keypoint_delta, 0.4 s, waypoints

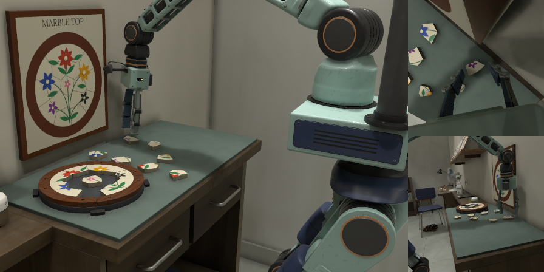R -214 404 1335, -10 99 -4, -45 -1 89, 69. Base. Camera 468, 1 31 95, 100 -4 0

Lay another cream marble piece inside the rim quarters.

R500526498500501500499501500
